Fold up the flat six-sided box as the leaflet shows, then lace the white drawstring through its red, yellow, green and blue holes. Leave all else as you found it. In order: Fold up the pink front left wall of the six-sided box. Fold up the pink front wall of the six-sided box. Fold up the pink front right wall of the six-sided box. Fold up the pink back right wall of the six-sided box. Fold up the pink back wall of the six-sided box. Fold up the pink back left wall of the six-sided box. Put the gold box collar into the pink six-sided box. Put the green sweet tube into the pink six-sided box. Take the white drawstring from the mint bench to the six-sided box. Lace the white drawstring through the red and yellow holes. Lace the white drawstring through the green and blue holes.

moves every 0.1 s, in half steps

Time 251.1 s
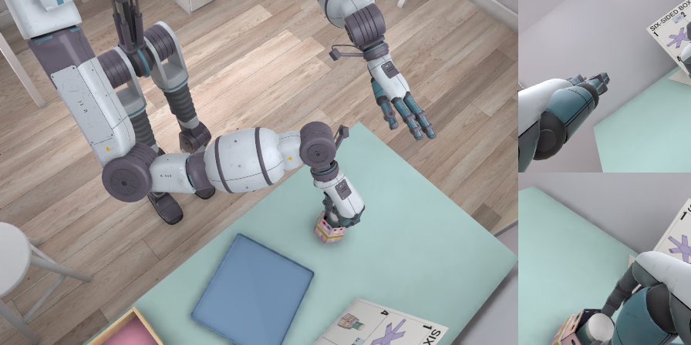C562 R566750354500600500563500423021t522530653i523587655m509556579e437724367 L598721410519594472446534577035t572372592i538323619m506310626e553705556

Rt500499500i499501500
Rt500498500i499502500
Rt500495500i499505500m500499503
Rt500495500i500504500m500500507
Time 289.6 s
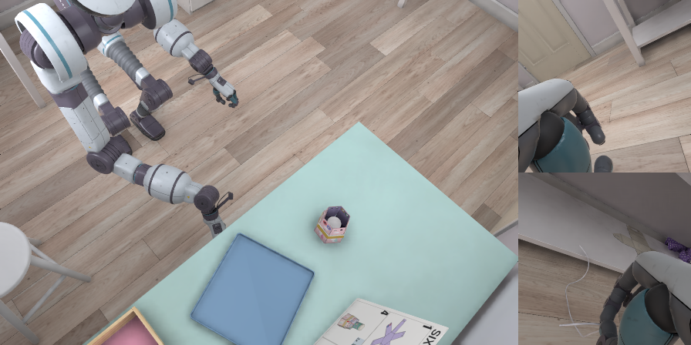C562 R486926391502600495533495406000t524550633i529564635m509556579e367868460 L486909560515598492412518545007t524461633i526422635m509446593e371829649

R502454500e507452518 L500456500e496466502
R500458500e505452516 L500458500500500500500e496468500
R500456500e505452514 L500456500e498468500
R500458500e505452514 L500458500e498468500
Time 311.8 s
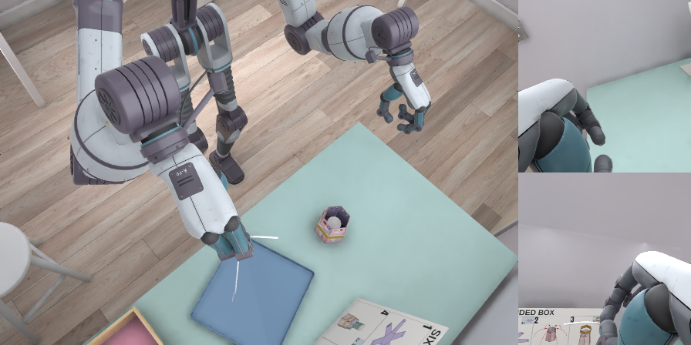C562 R502644298541589482525470408000t524550633i529564635m509556579e423702363 L603722406487597478422504562006t524460633i526423635m508446593e553746513

hold
hold
hold
hold
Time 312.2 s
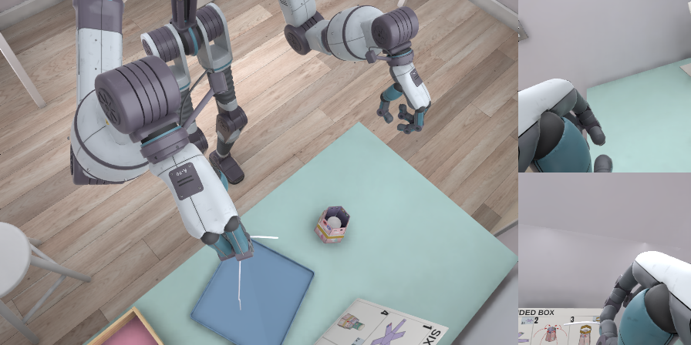C562 R502644298541589482525470408000t524550633i529564635m509556579e423702363 L603722406487597478422504562006t524460633i526423635m508446593e553746513

hold
hold
hold
hold
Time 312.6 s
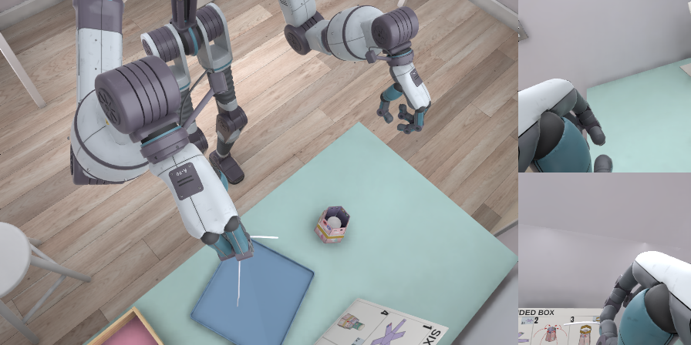C562 R502644298541589482525470408000t524550633i529564635m509556579e423702363 L603722406487597478422504562006t524460633i526423635m508446593e553746513

hold
hold
hold
hold
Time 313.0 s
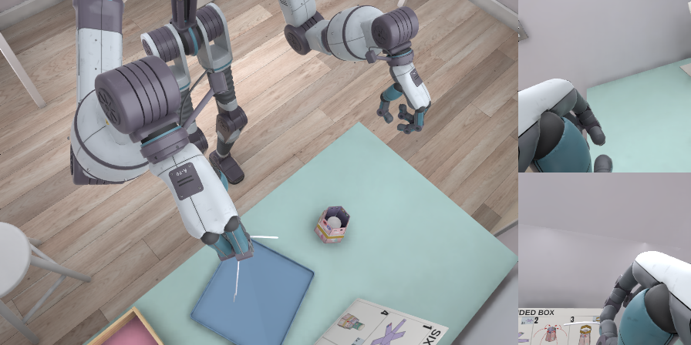C562 R502644298541589482525470408000t524550633i529564635m509556579e423702363 L603722406487597478422504562006t524460633i526423635m508446593e553746513

hold
hold
hold
hold
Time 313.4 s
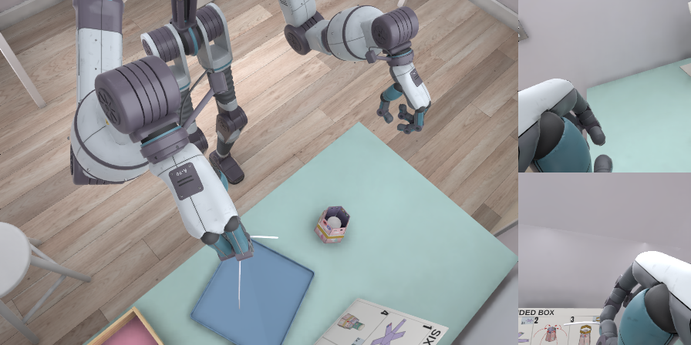C562 R502644298541589482525470408000t524550633i529564635m509556579e423702363 L603722406487597478422504562006t524460633i526423635m508446593e553746513

hold
hold
hold
hold
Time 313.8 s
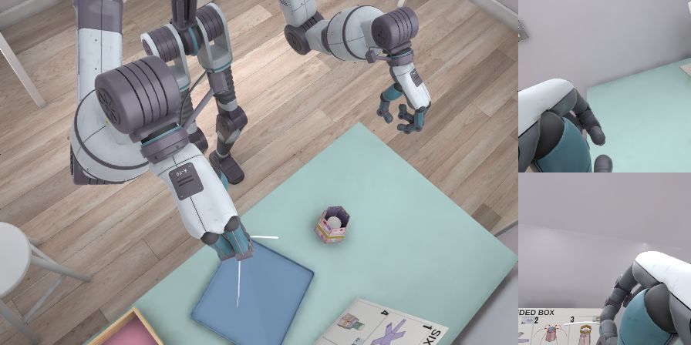C562 R502644298541589482525470408000t524550633i529564635m509556579e423702363 L603722406487597478422504562006t524460633i526423635m508446593e553746513

hold
hold
hold
hold
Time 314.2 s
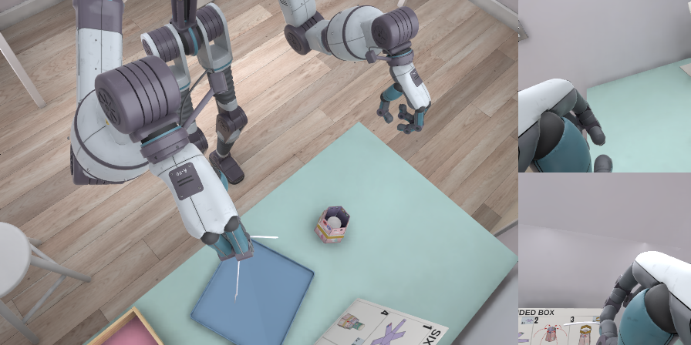C562 R502644298541589482525470408000t524550633i529564635m509556579e423702363 L603722406487597478422504562006t524460633i526423635m508446593e553746513

hold
hold
hold
hold
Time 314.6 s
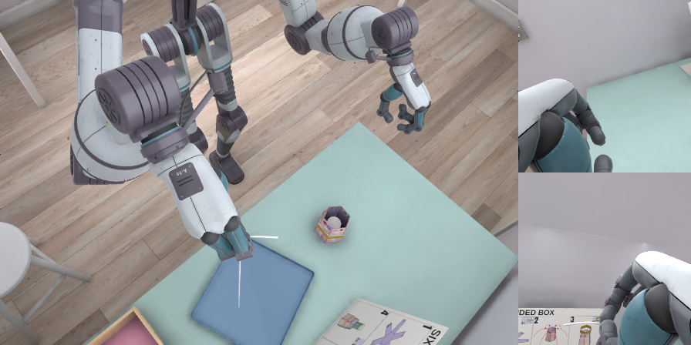C562 R502644298541589482525470408000t524550633i529564635m509556579e423702363 L603722406487597478422504562006t524460633i526423635m508446593e553746513

hold
hold
hold
hold
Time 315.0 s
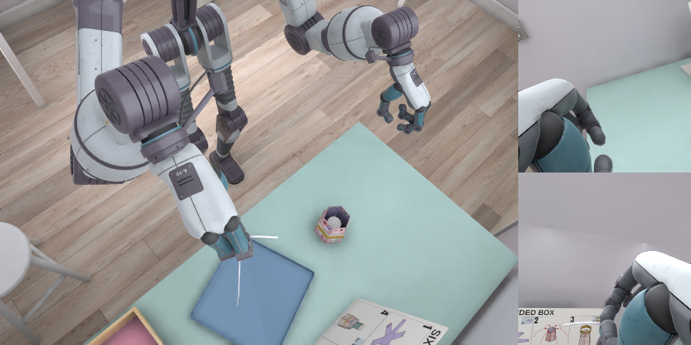C562 R502644298541589482525470408000t524550633i529564635m509556579e423702363 L603722406487597478422504562006t524460633i526423635m508446593e553746513

hold
hold
hold
hold
hold
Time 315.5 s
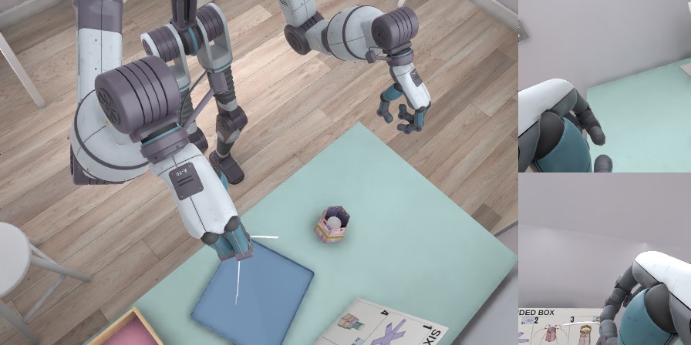C562 R502644298541589482525470408000t524550633i529564635m509556579e423702363 L603722406487597478422504562006t524460633i526423635m508446593e553746513

hold
hold
hold
hold
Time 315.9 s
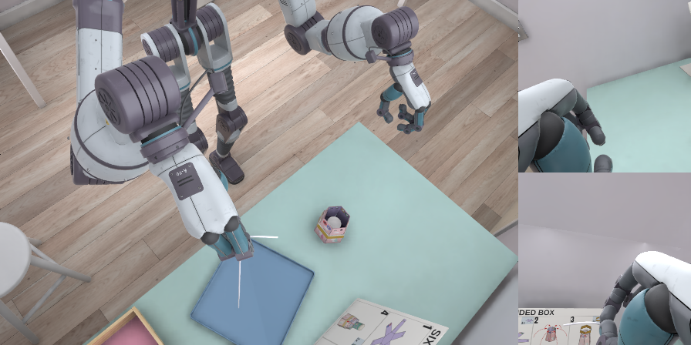C562 R502644298541589482525470408000t524550633i529564635m509556579e423702363 L603722406487597478422504562006t524460633i526423635m508446593e553746513

hold
hold
hold
hold
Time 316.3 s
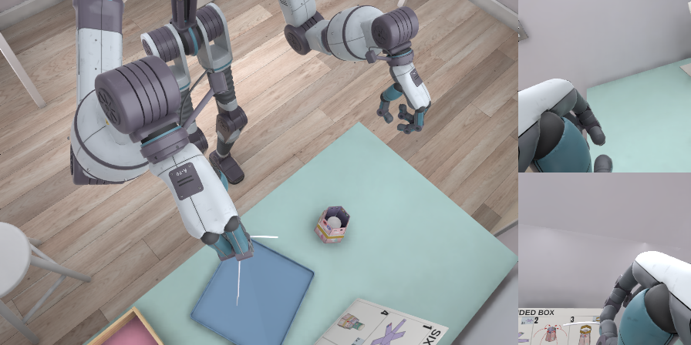C562 R502644298541589482525470408000t524550633i529564635m509556579e423702363 L603722406487597478422504562006t524460633i526423635m508446593e553746513

hold
hold
hold
hold
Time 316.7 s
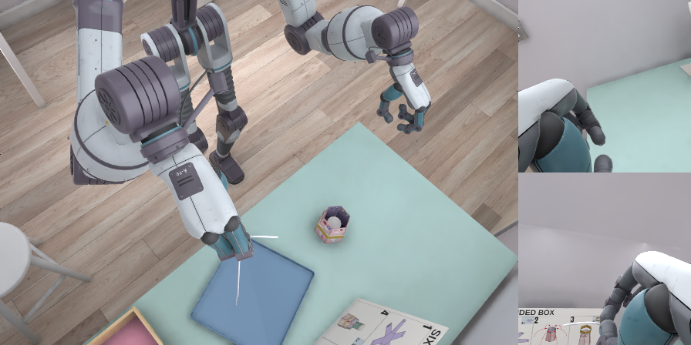C562 R502644298541589482525470408000t524550633i529564635m509556579e423702363 L603722406487597478422504562006t524460633i526423635m508446593e553746513

hold
hold
hold
hold
hold
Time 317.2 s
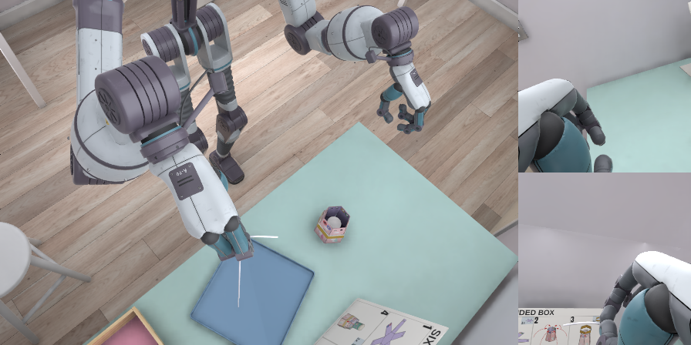C562 R502644298541589482525470408000t524550633i529564635m509556579e423702363 L603722406487597478422504562006t524460633i526423635m508446593e553746513

hold
hold
hold
hold
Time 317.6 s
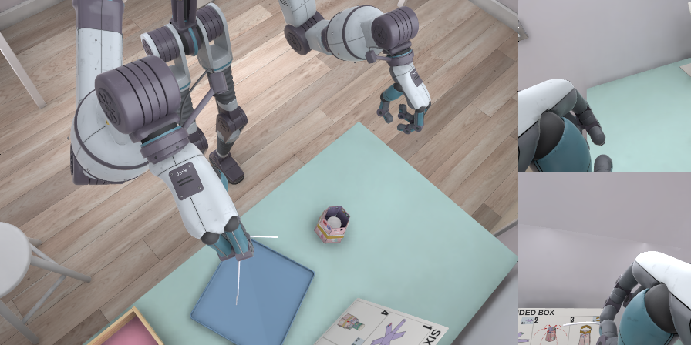C562 R502644298541589482525470408000t524550633i529564635m509556579e423702363 L603722406487597478422504562006t524460633i526423635m508446593e553746513

R509528510502498500500 L488518475500510502500
R519558519506496500500 L477536445498520504500
R528586524510496501500 L470552426498528506500
R530590526510496501500 L465554416498532506500
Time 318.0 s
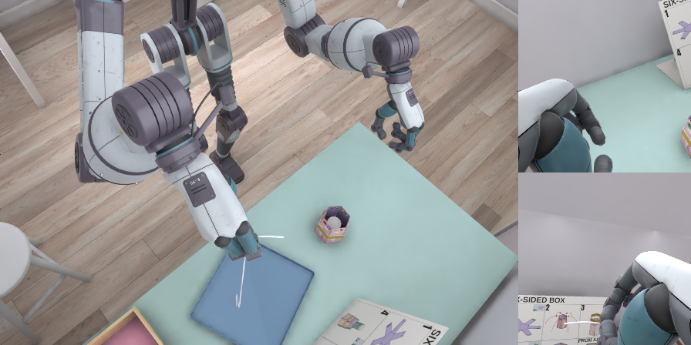C562 R505655302541590486527474407000t524550634i529564635m509556579e423709368 L599729397482596479430502572006t524460633i526423635m508446593e553746510

R532594528510494501500 L463558412498532506500e519488481
R532596530510494499500 L463558414496532506500e535482486
R532594530510494499500 L465558416496532506500e527484474
R532596530512494501500 L465558418496532506500
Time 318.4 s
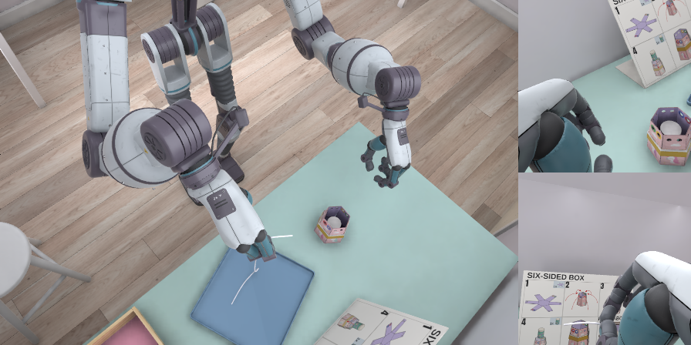C562 R513678310541591496531482407000t524550634i529564635m509556579e422720378 L590743376473595486452499588006t524460633i526423635m508446593e558743505

R530596528512494501500 L468548426496528506500
R530596528510494499500 L474538441496522506500
R532596532510494499500 L484522467
R532594532510494501500
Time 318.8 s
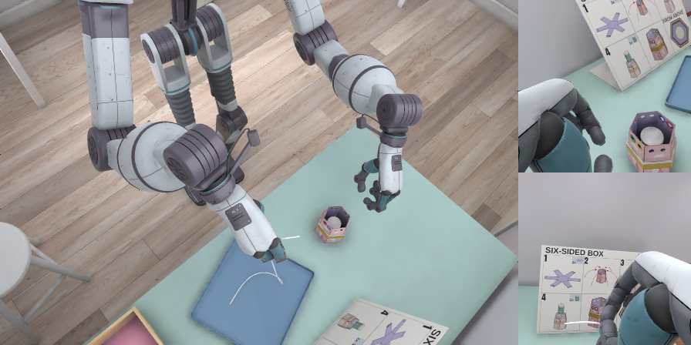C562 R520699316541591505535489407000t524550634i529564635m509556579e421729388 L585749366468594488464499593006t524460633i526423635m508446593e559741497

R532594532510494501500
R532596532510494499500 L500502502
R530596530510494499500
R530596528510494499500
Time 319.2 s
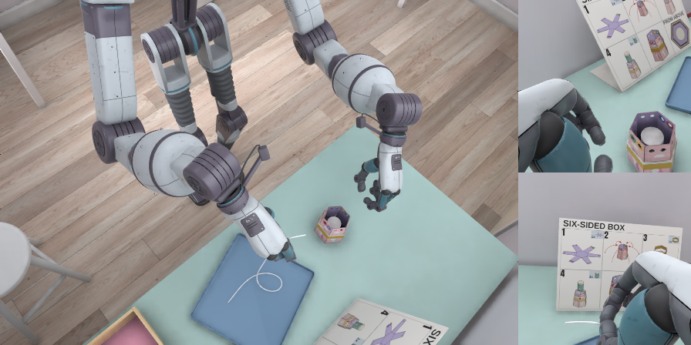C562 R527719323540591514540497408000t524550634i529564635m509556579e421736398 L585749366468594488464500593006t524460633i526423635m508446593e559741497

R530596528510494501500
R532596530510494501500
R532594530510496499500
R532596530510496499500
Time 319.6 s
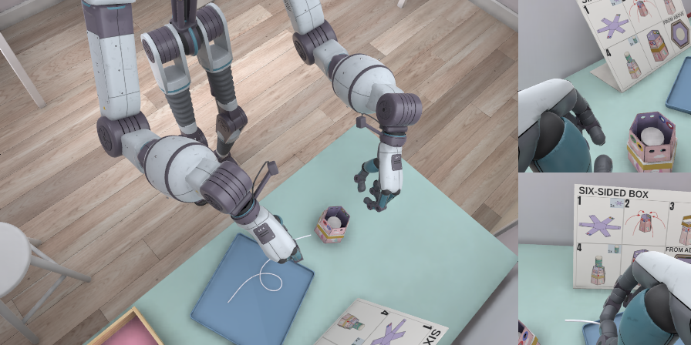C562 R533740330539589523543504410000t524550634i529564635m509556579e422741406 L585749366468594488464500593006t524460633i526423635m508446593e559741497

R534594532510494499500
R536588532508496500500
R536572530
R534552528500500500500
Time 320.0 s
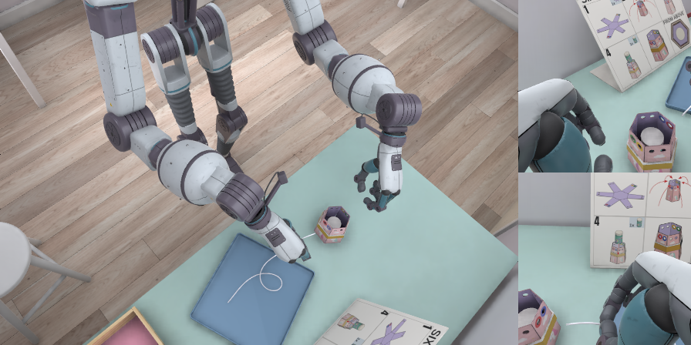C562 R541757337538588528546508411000t524550634i529564635m509556579e424745414 L585749366468594488464500593006t524460633i526423635m508446593e559741497

R519526515
R506510506
R500502500500500500500
hold
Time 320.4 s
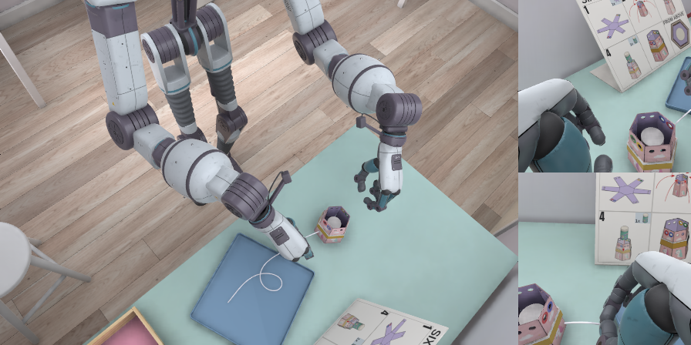C562 R543759338538588528546508411000t524550634i529564635m509556579e425746416 L585749366468594488464500593006t524460633i526423635m508446593e559741497

hold
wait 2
L498500502
hold
L500500500
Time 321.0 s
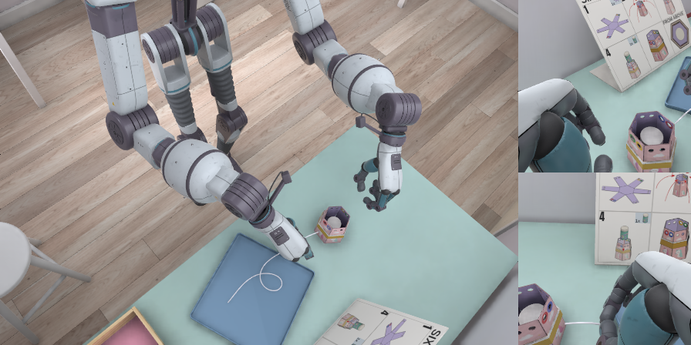C562 R543759338538588528546508411000t524550634i529564635m509556579e425746416 L585749366468594488464500593006t524460633i526423635m508446593e558741498

hold
hold
R500500500506498492500
R502500502511494483500
R502502502515492479500
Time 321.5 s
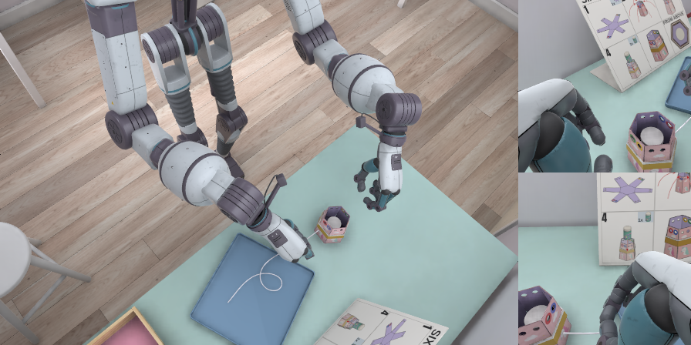C562 R543759339544584533549509413000t524551633i529564635m509556579e425746416 L585749366468594488464500593006t524460633i526423635m508446593e559741497

R502502500515492475500
R502504500516490473500
R502504500516490473500
R502502500515492477500t501507496i500494497m500499502
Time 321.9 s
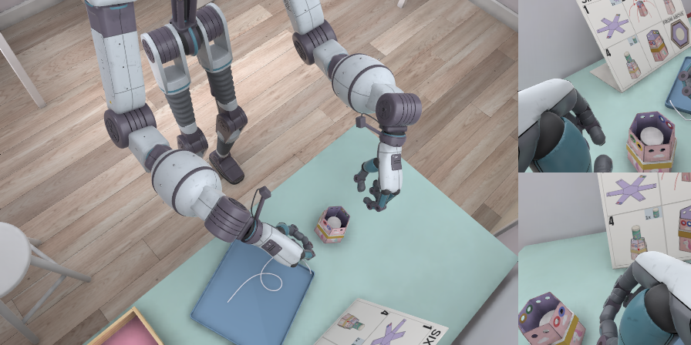C562 R544759339555570546556509418000t524551633i529564635m509556579e423746417 L585749366468594488464500593006t524460633i526423635m508446593e559741497

R502502500511496483500m500499503
R502500500505498490500t502508496m500499503
R500500500m500501500
Rt502505497i501497498m500500497
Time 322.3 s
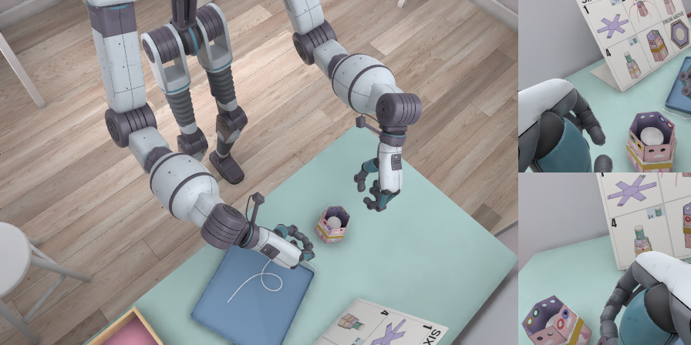C562 R545759339559565549558508419000t523550633i528564635m509556581e424747418 L585749366468594488464500593006t524460633i526423635m508446593e559741497

Rt501501498i500500499m500500497
Rt501500499i501501500m500499501
Rt501501499m500499504
Ri501500499m500500505
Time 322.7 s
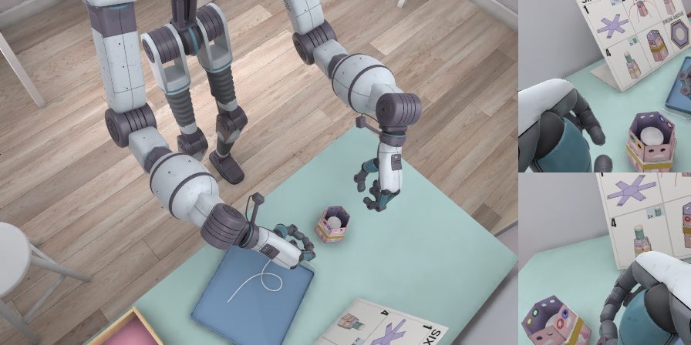C562 R545759339559565549558508419000t524549633i529566635m509554582e424747418 L585749366468594488464500593006t524460633i526423635m508446593e559741497

R498500502i500499499
Rm500500502
hold
hold
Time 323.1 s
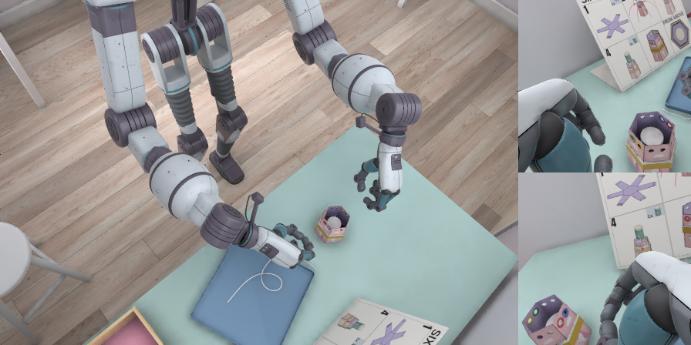C562 R544759339559565549558508419000t524549633i528566635m509555584e423747418 L585749366468594488464500593006t524460633i526423635m508446593e559741497

R475494483m500500501
R452490471498498502500
R452492473488496509500t500500499i500501500m500500502
R469500484479492517500t500498500i499503501m500500505
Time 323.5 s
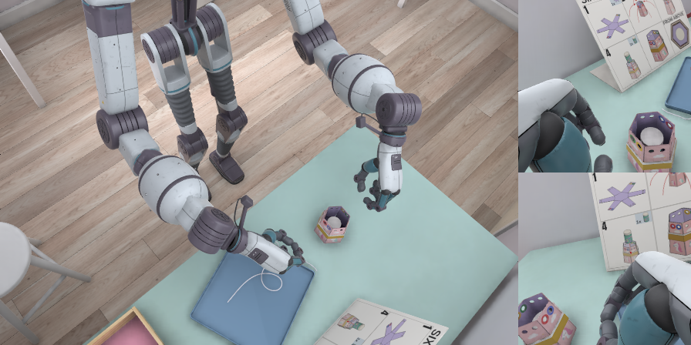C562 R536758335555570546560506420000t523549633i528567635m509555586e418745415 L585749366468594488464500593006t524460633i526423635m508446593e559741497

R481506491473490522500t500494500i499507500m500500507
R483510491471490524500t500496500i499504500
R482512493471490522500t500496500i499505500
R479512491473490522500e481492487
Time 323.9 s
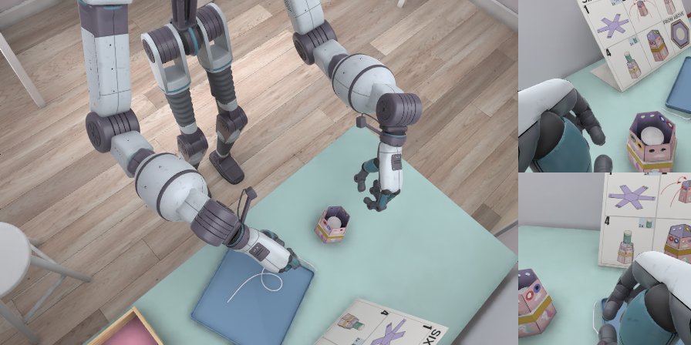C562 R532761332539586533565500424000t523544633i527573635m509555592e413743410 L585749366468594488464500593006t524460633i526423635m508446593e559741497

R480512493473490522500t501498500
R480510493471490522500t501498500i500502500
R482512495471490522500
R482514493471490522500t500498501
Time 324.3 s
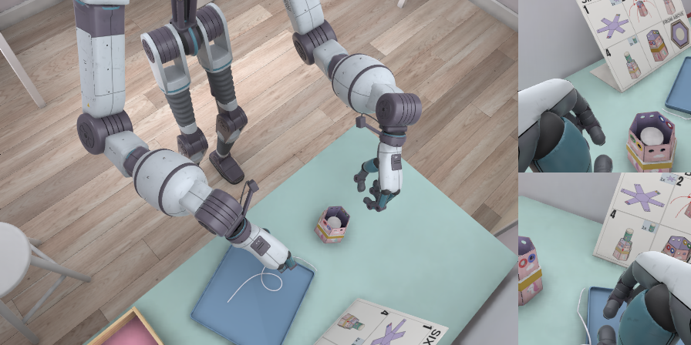C562 R527764330522596516570495429003t524542633i527575635m509555592e409741408 L585749366468594488464500593006t524460633i526423635m508446593e559741497

R482516493473492522500
R482516495473492522500t500498500i500501500
R484512495477492519500
R488510497483494515500t500499500
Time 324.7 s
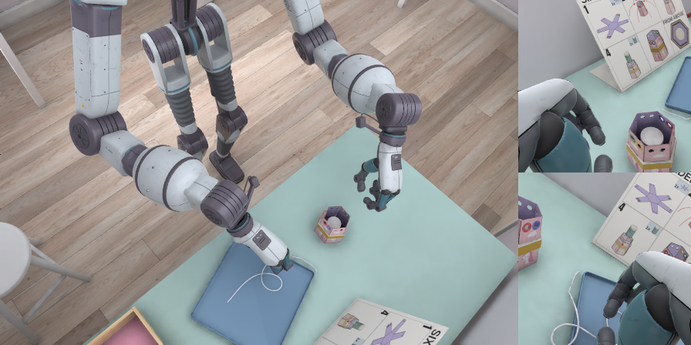C562 R522767328507600499575494434005t524540633i527576635m509555592e405740406 L585749366468594488464500593006t524460633i526423635m508446593e559741497

R494506498490496509500
R498502500496498502500
hold
hold
R500518500500500502500
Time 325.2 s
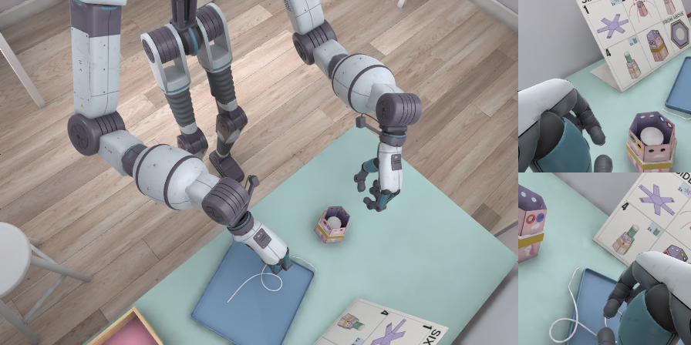C562 R522767328505600496576493436005t524540633i527576635m509555592e404739406 L585749366468594488464500593006t524460633i526423635m508446593e559741497

R502534500502500504500
R504540502 L500500500
R504532500502500502500
R502526500
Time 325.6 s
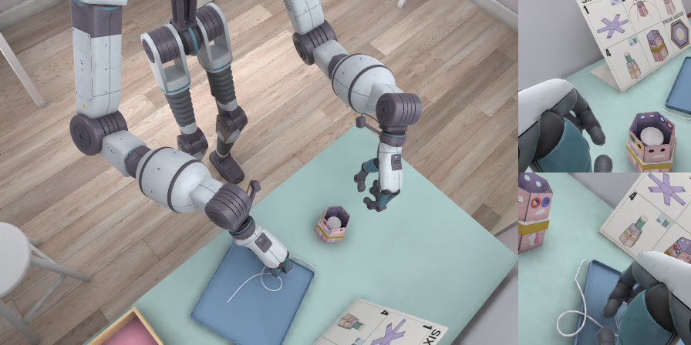C562 R522775328503600498576496436005t524540633i527576635m509555592e405740407 L585749366468594488464500593006t524460633i526423635m508446593e559741497

R500518500
R500510502
hold
R500500500
